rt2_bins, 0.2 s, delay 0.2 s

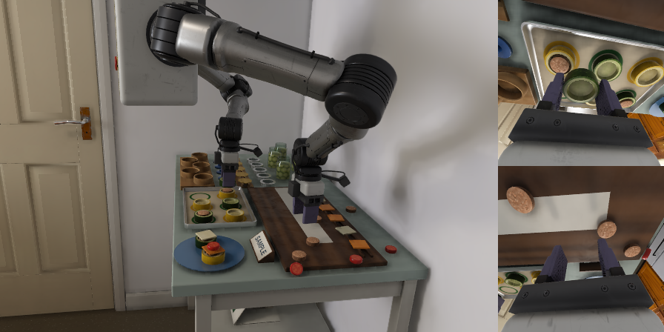R 369 -191 78, 0 0 -100, 3 -100 0, 53. L 223 114 78, -3 0 -100, -11 -99 0, 54. Base. Camera -38 -1059 495, 26 92 -29, 96 -26 4

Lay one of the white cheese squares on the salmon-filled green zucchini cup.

0 162 127 125 128 127 132 111 104 141 122 128 129 128 113 128 128 128
